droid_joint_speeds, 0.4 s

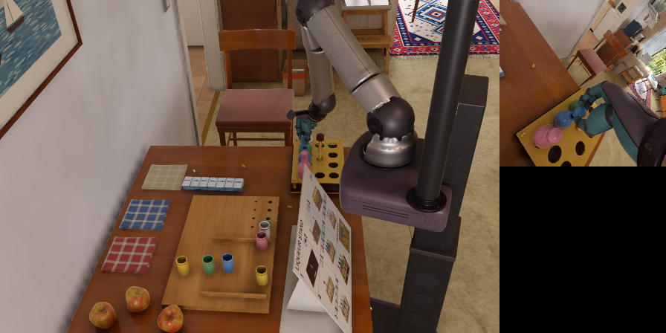R joints 32 54 -16 117 -14 -27 26, 387 -323 168, 0 0 -100, 66 -75 0, 18, tips 15 31 123, 23 64 125, 6 64 124, -10 42 56, -22 42 51. Torso joints 840. Base. Camera -72 1106 1200, 34 -72 -61, -92 -38 -7

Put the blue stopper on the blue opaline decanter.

[-0.01, 0.04, 0.00, 0.01, 0.02, -0.04, -0.01, 0.97, 0.000, 0.000, 0.000, 0.000, 0.000, 0.000, 0.000, 0.000, 0.000, 0.000, 0.000, 0.000, 0.000, 0.000, 0.000, 0.000, 0.000, 0.000, 0.000]
